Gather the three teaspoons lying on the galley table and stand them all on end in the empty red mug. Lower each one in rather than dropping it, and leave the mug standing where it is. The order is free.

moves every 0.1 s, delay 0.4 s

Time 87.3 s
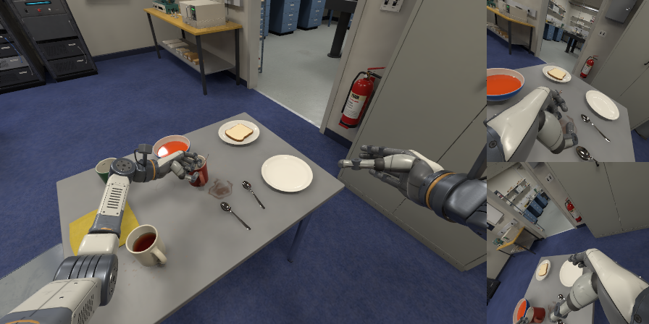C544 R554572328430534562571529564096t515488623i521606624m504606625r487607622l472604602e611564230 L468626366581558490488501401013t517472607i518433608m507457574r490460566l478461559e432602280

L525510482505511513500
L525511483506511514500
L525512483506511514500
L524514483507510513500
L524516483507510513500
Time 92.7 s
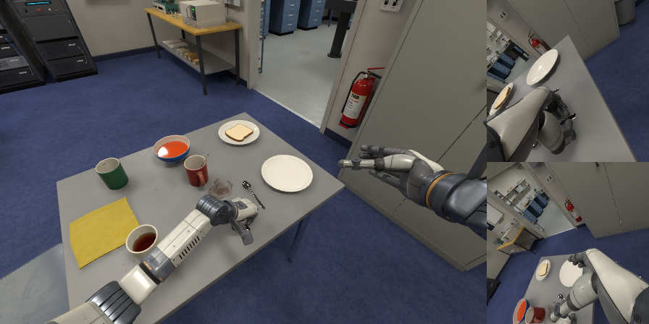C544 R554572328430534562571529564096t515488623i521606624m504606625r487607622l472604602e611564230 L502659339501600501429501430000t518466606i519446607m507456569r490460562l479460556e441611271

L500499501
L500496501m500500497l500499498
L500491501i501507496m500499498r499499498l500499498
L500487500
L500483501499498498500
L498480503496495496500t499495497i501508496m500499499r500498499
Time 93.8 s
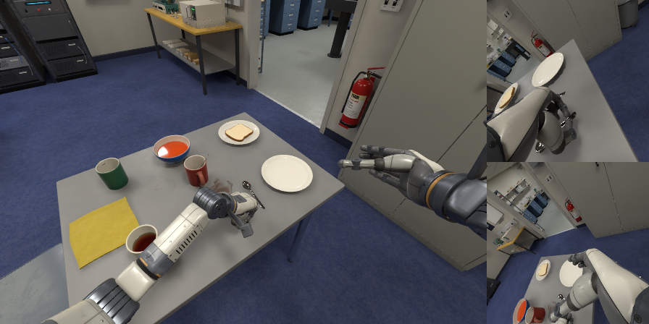C544 R554572328430534562571529564096t515488623i521606624m504606625r487607622l472604602e611564230 L501651340503600499432501427000t518466606i519447607m507455563r490458556l478458551e440610272

L488472519494487491500
L487474520494487491500
L486475521495487490500
L485476522495486490500
L484477522496486490500
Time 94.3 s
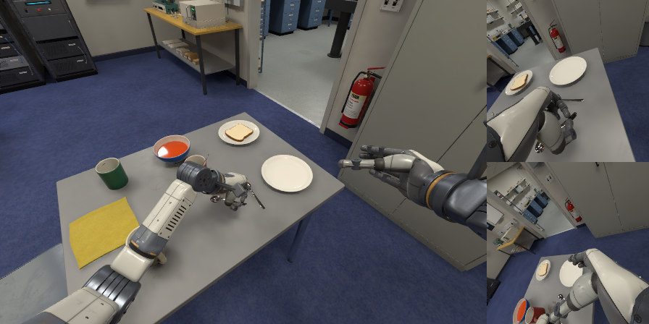C544 R554572328430534562571529564096t515488623i521606624m504606625r487607622l472604602e611564230 L497633348523596486452499412000t518466607i519448608m507456566r490458558l478459553e440606279

L484477523497486490500
L484479523497486490500
L484480524497486490500
L483481524498486490500
L483482524499485490500
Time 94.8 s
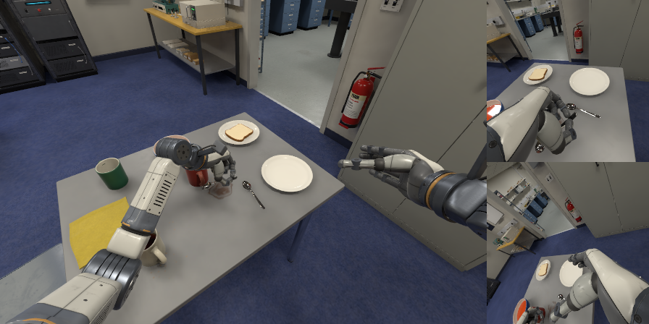C544 R554572328430534562571529564096t515488623i521606624m504606625r487607622l472604602e611564230 L489620359545588486475497403000t518466607i519448608m507456567r490458559l479459554e440602285

L483484525500484490500
L483486526500484491500
L482488526500485491500
L481489526501485490500
L481493527502484490500
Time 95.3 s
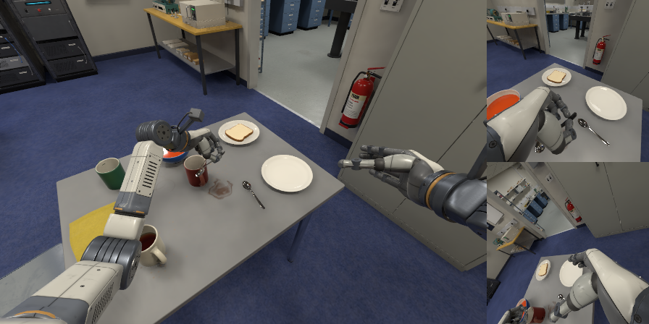C544 R554572328430534562571529564096t515488623i521606624m504606625r487607622l472604602e611564230 L481609373563577497502495400000t518466607i519448608m507456567r490458559l479459554e441597290

L482496527502483491500
L484500524503483492500
L487503519503485492500
L490506514503487493500
L494505509502490495500
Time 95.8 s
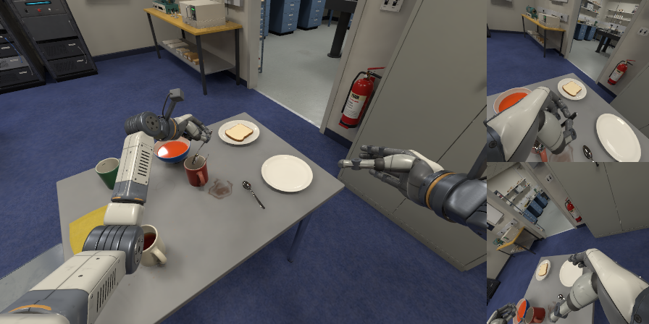C544 R554572328430534562571529564096t515488623i521606624m504606625r487607622l472604602e611564230 L472603389574564518530492405000t518466607i519448608m507456567r490458559l479459554e443594293

L498503504501495498500t498497498r500500501
hold
L500500500
hold
L498502499501499499500
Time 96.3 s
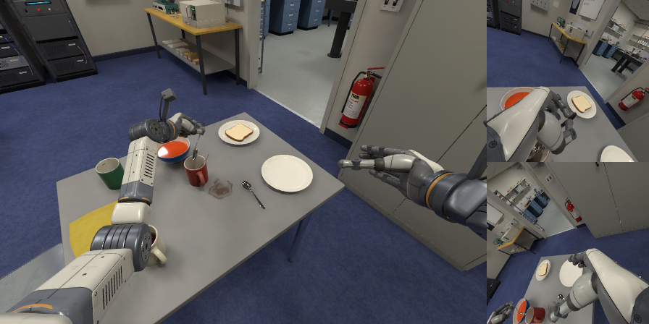C544 R554572328430534562571529564096t515488623i521606624m504606625r487607622l472604602e611564230 L466604398575554538550491414000t518466607i519448608m507456567r490458559l479459554e446595293

L493507498503499496500
L489515498504500494500
L486524497505500493500
L485527495506499493500
L486528494505499494500
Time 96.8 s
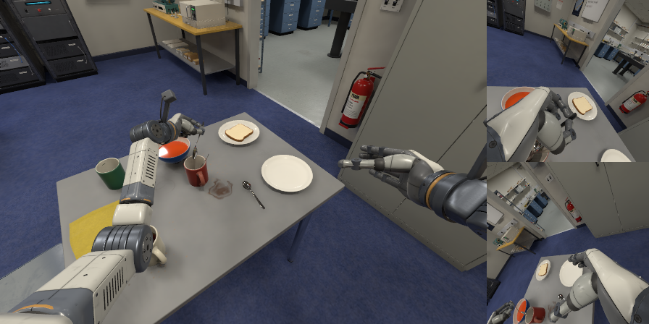C544 R554572328429534562571529564096t515488623i521606624m504606625r487607622l472604602e611564230 L465605398575552540551492414000t518466607i519448608m507456567r490458560l479459554e445596292

L488526494505500495500
L490524494505500496500
L492520494505499497500
L495516494504500498500
L497512495504500499500
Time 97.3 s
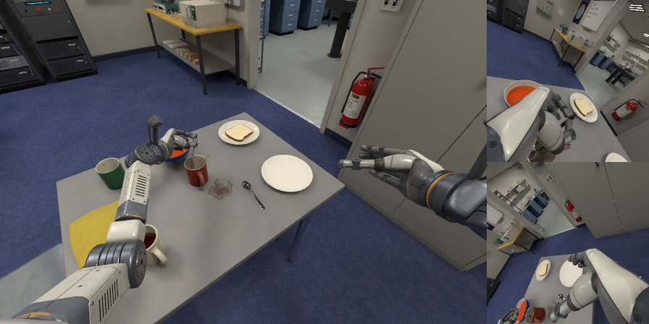C544 R554572328430534562571529564096t515488623i521606624m504606625r487607622l472604602e611564230 L458617396581539545551493414000t517466607i519448608m507456567r490458560l479459554e442601286

L498509496503500500500
L499507497502500501500
hold
hold
hold
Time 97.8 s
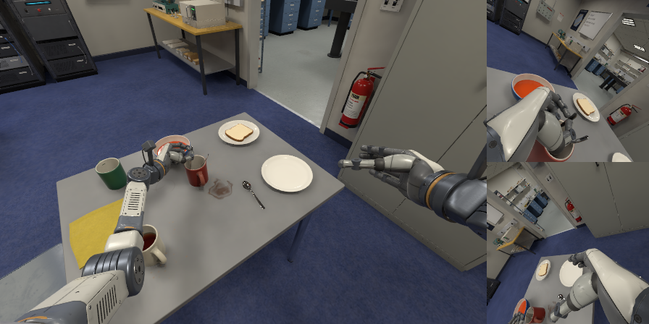C544 R554572328430534562571529564096t515488623i521606624m504606625r487607622l472604602e611564230 L455626393582531548551498414000t517466607i519448608m507456567r490458560l479459554e442602284

Lt499498498i500503498
Lt500499500i500501500
Lt500502500i500498500
Lt500505500i499496500
Lt500509499i499487499m500500502r500500501l500500501
Li499487500m500501503r500501503
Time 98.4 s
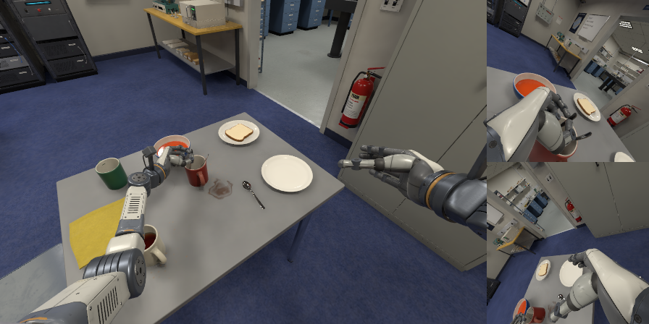C544 R554572328430534562571529564096t515488623i521606624m504606625r487607622l472604602e611564230 L455627392582531549551500414000t517466607i519448608m507456567r490458560l479459554e443603284

Lt500502499i499490500m500502504r500501505l500500502
Lm499500505
L499500499m499499504l500500502
L498499498r500500502
L497496497499503501500m500499502l500500502
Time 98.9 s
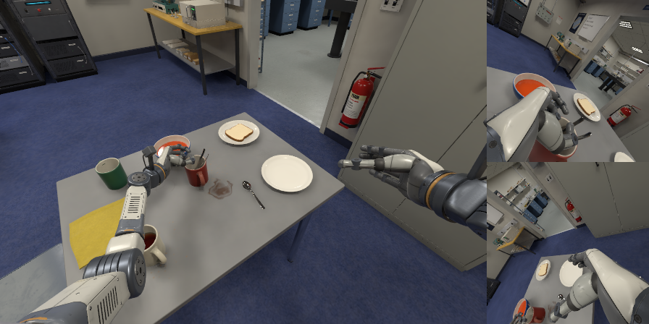C544 R554572328430534562571529564096t515488623i521606624m504606625r487607622l472604602e611564230 L455627392582531549551500414014t517475607i518436608m507457569r490459561l478459555e443603284

L495493496498508504500m500500501
L497491492497512506500
L506492486496514508500l500501501
L515494483497515509500
L520497484497516510500
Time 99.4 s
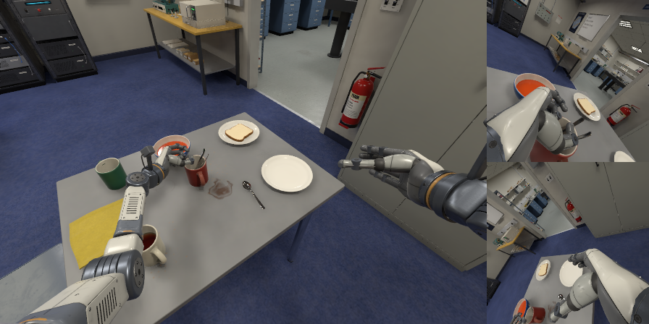C544 R554572328429534562571529564096t515488623i521606624m504606625r487607622l472604602e611564230 L454626391583533546548500412013t517473606i518433608m506456574r490460566l478459558e440602284

L523499487497516510500l501501501
L525500488498516510500
L525502489499516510500
L525503489499515511500
L526504490500515511500
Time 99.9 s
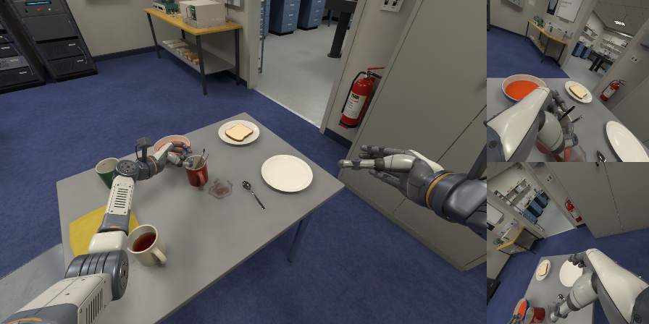C544 R554572328430534562571529564096t515488623i521606624m504606625r487607622l472604602e611564230 L460624383585549520523500403013t517473606i518433608m506457574r490460566l478460559e435601284

L527505490501515511500
L527505490501515511500
L526505491502514511500
L526507491502514510500
L527508490503515511500
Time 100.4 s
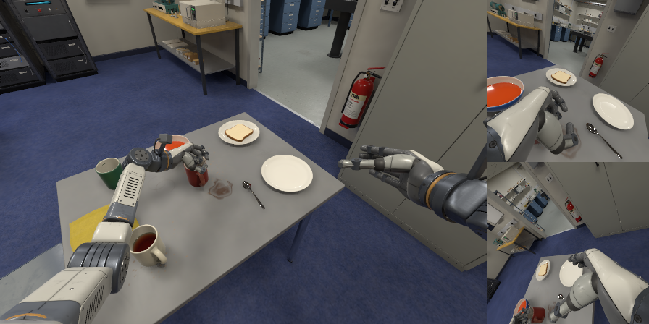C544 R554572328430534562571529564096t515488623i521606624m504606625r487607622l472604602e611564230 L474626376576565495493501400013t517473606i518433608m506457574r490460566l479461560e437598288

L527508491504514511500
L527509491504514511500
L526510491504514511500
L526510491505514510500
L526511491506513510500
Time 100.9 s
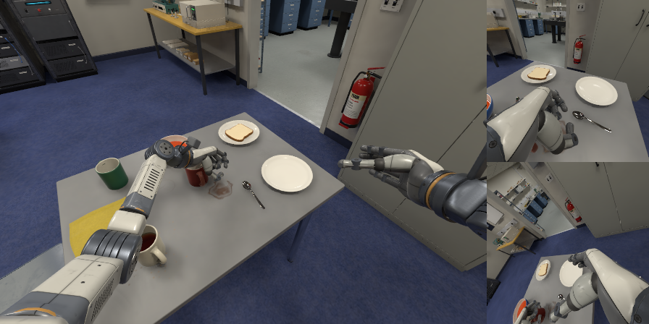C544 R554572328430534562571529564096t515488623i521606624m504606625r487607622l472604602e611564230 L488630370557580481466501406013t517473606i518433608m506457574r490460566l479461560e442596291

L525512491507513510500
L524514491508513510500
L524516492508513509500
L523517492508513509500
L520519493509512509500
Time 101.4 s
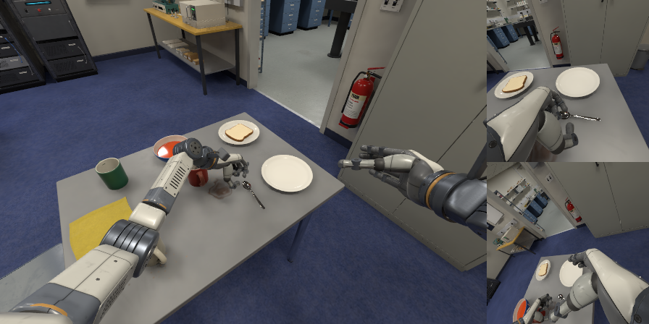C544 R554572328430534562571529564096t515488623i521606624m504606625r487607622l472604602e611564230 L501636365534591477443501418013t517473606i518433608m506457574r490460566l479461560e450595294

L517521494510512508500
L513521494510512508500
L509519496510512507500
L505515498508510506500
L502510499506507504500
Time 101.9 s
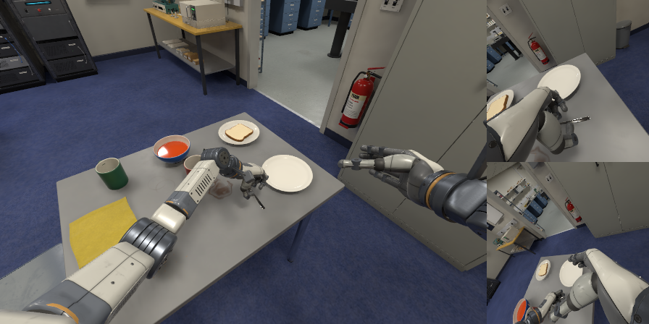C544 R554572328430534562571529564096t515488623i521606624m504606625r487607622l472604602e611564230 L511645361515598486426501433013t517473606i518433608m506457574r490460566l479461560e456595293

L500504499
L500501499
L500500500
hold
L500501500500500500500
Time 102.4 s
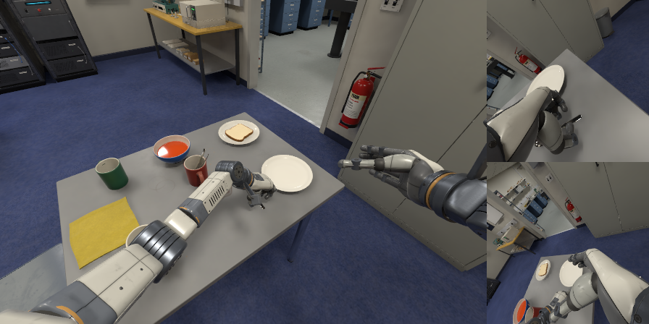C544 R554572328430534562571529564096t515488623i521606624m504606625r487607622l472604602e611564230 L515654359502600500414501449013t517473606i518433608m506457574r490460566l479461560e460596292

L501503500
L501505499500501500500
L501505499
L501506499500501500500
L500506500
L499506500
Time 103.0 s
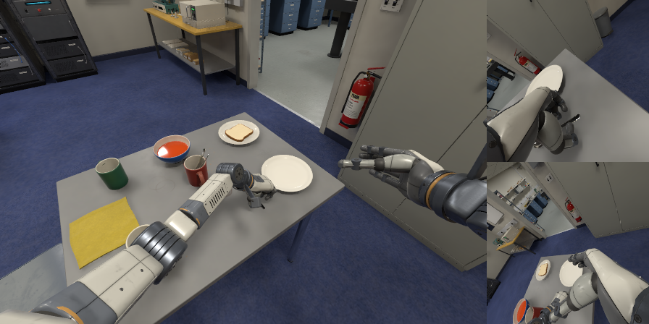C544 R554572328430534562571529564096t515488623i521606624m504606625r487607622l472604602e611564230 L516655359502600501414502450013t517473606i518433608m506457574r490460566l479461560e460596292

L500505500
L500505500
L500505501
L500506500
L500500500
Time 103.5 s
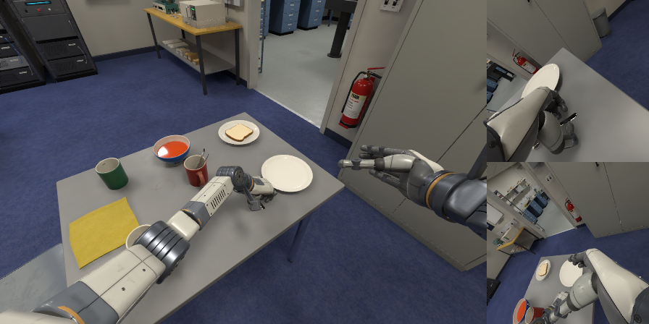C544 R554572328430534562571529564096t515488623i521606624m504606625r487607622l472604602e611564230 L516659359502600501413502450013t517473606i518433608m506457574r490460566l479461560e462596292

Lt500500501
hold
hold
hold
hold
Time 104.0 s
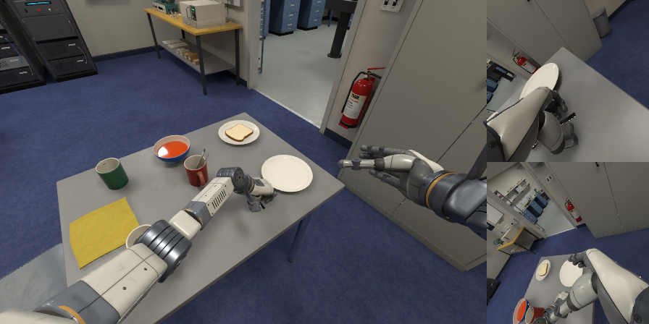C544 R554572328430534562571529564096t515488623i521606624m504606625r487607622l472604602e611564230 L516659359502600501413502450013t517473606i518434608m506457574r490460566l479461560e462595293

Lt500495500i500505500
hold
L500501499
Li500505500
L499501500t500499500
Lt500499500i500505500
Lt500497500i500505500
L500501500t500497500
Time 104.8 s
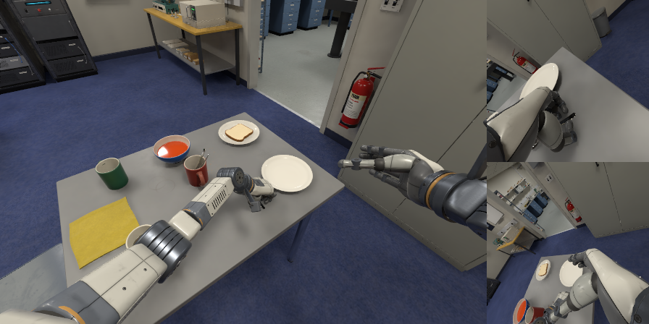C544 R554572328430534562571529564096t515488623i521606624m504606625r487607622l472604602e611564230 L516659359502600501413502450006t517468606i518438608m506457574r490460566l479461560e462596292

Lt500496500i500505500
Li500504500
Lt500497500i500502500
Lt500500499i500501499
Lt501498498i501503498m500500498r500500498l500499498
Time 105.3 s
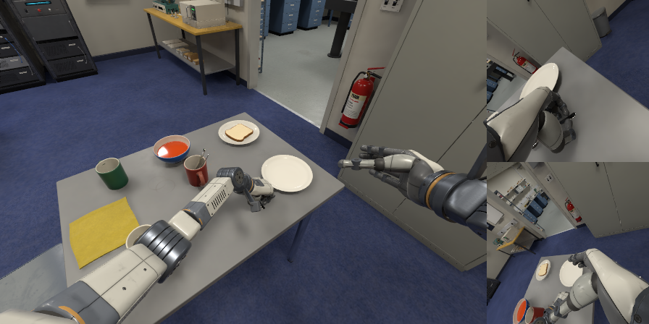C544 R554572328430534562571529564096t515488623i521606624m504606625r487607622l472604602e611564230 L516659359502600501413502450000t517465606i519444608m506457574r490460566l479461560e462596292

Lm500500497r500500497l500500497
Lt501496498i501504498m500500497
Lt500496498m500500497r500500497l500500498
hold
Lm500500497r500499497l500499498
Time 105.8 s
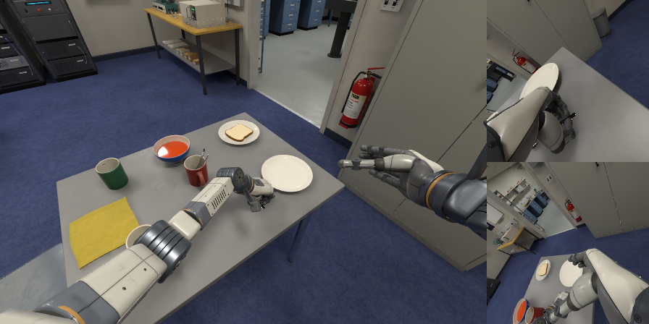C544 R554572328430534562571529564096t515488623i521606624m504606625r487607622l472604602e611564230 L516659359502600501413502450000t518465606i519445607m506457573r490460565l479461559e462596292

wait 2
L500498500
L500494499
L500488500
L500484501t500495498i501505498m500499499r499499499l500499499
L499481502497495499500
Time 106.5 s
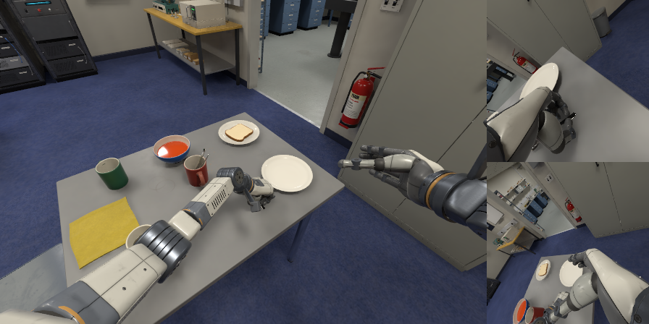C544 R554572328430534562571529564096t515488623i521606624m504606625r487607622l472604602e611564230 L516659359502600501413502450000t518464606i519445607m506457568r490459560l479460555e462596292

L498477502494490496500t500496498i500504498m500499498r500499498
L494472505492487494500
L490469507491486493500m500501500r500501500
L488467510491485493500
L486468511492485492500
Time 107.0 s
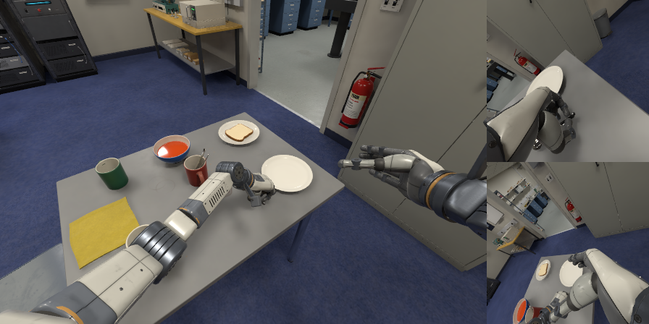C544 R554572328429534562571529564096t515488623i521606624m504606625r487607622l472604602e611564230 L515653359502600499415501448000t518464606i520446608m506456567r490458559l478459554e460596292

L484469512492485491500
L482471512492485491500
L481473513493485491500
L480474513494485491500e486494504
L479474514495485490500e485495503
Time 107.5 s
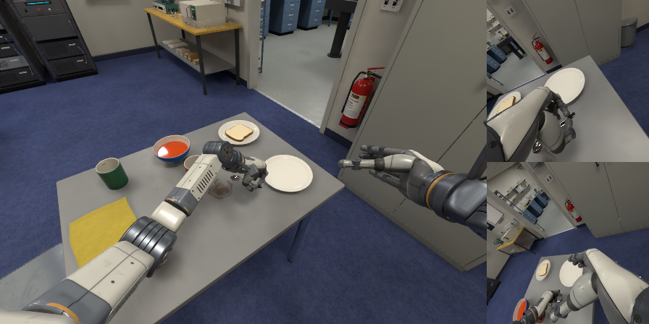C544 R554572328429534562571529564096t515488623i521606624m504606625r487607622l472604602e611564230 L510634363519597485434502425000t518465607i519446608m506457567r490459559l478459554e454594295

L479475514495485490500
L478477514495485489500
L477478515496485489500
L476480516497485489500
L475481517498485489500
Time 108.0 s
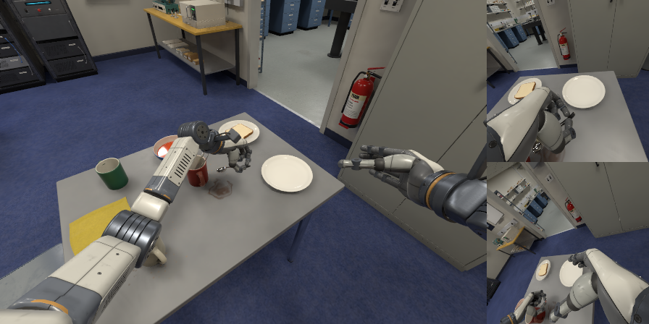C544 R554572328430534562571529564096t515488623i521606624m504606625r487607622l472604602e611564230 L500619371541589482458501409000t518465607i519446608m506457567r490459559l478459554e447591296

L474483516499485489500
L473484516499485489500
L472488517500485489500
L473492518500485489500
L473497517501485488500
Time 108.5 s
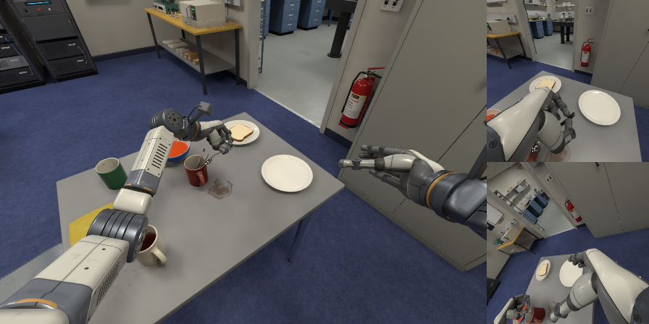C544 R554572328430534562571529564096t515488623i521606624m504606625r487607622l472604602e611564230 L488607380563577491486501401000t518465607i519446608m506457567r490459559l478459554e442590297

L476501515502485489500
L482505510502487491500
L488505507501489492500
L494503504501494496500
hold
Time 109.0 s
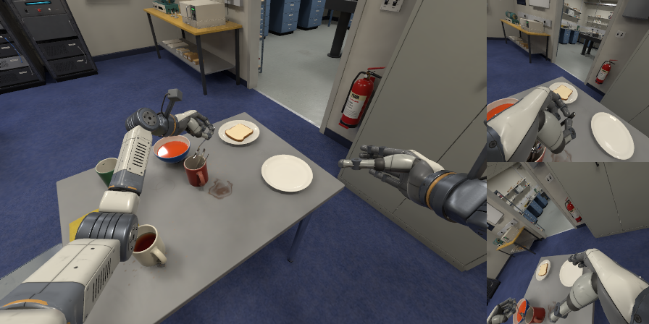C544 R554572328430534562571529564096t515488623i521606624m504606625r487607622l472604602e611564230 L475602389577564509511501401000t518465607i519446608m506457567r490459559l478459554e439590296

hold
L501501500500500500500
hold
L499501500500500499500
L495505500501500496500
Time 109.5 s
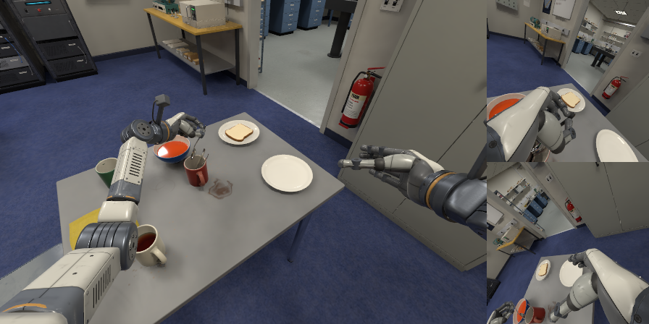C544 R554572328430534562571529564096t515488623i521606624m504606625r487607622l472604602e611564230 L469603393581555523527500404000t518465607i519446608m506457567r490459559l478459554e439593293

L491511500502499492500
L488520500503499489500
L487526499504499489500
L486529498503498490500
L486528498503497491500
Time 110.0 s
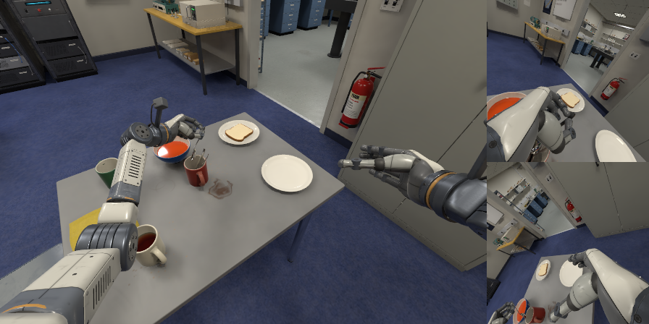C544 R554572328430534562571529564096t515488623i521606624m504606625r487607622l472604602e611564230 L467606393584549524528500404000t518465607i519446608m506457567r490459559l478459554e439594292

L487525498502496492500
L488521498502495494500
L490517498502495495500
L492515498501495496500
L495511499500495498500
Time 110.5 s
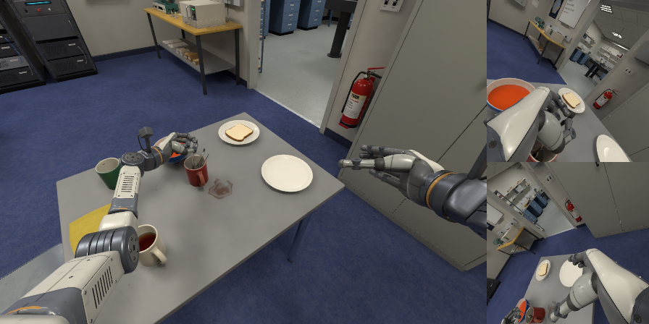C544 R554572328430534562571529564096t515488623i521606624m504606625r487607622l472604602e611564230 L460618393590532529531500405000t518465607i519446608m506457567r490459559l478459554e440595291

L496508499500496499500
L498504500
L500502500500499500500
hold
L500500500
